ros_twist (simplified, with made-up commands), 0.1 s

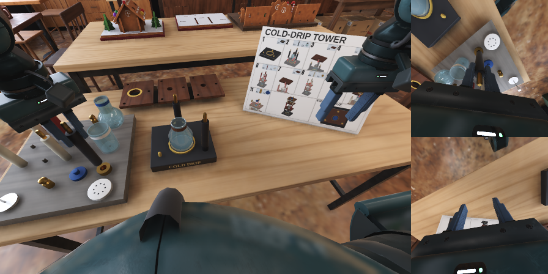R 328 -359 923, -1 0 -100, 20 98 -1, 58. L 392 219 901, 0 1 -100, -65 76 1, 21. Base. Head -11 49. Camera 106 -15 1174, 64 -12 -76, -19 -98 0

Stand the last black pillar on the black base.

right_twist: {linear: {x: 0.000, y: 0.000, z: 0.000}, angular: {x: 0.00, y: 0.00, z: 0.00}}
right_gripper: {position: 0.058}
left_twist: {linear: {x: 0.034, y: -0.218, z: -0.027}, angular: {x: 0.00, y: 0.00, z: 0.00}}
left_gripper: {position: 0.017}
cmd_vel: {linear: {x: 0.000, y: 0.000}, angular: {z: 0.00}}
head: {pan: 0.00, tilt: 0.00}
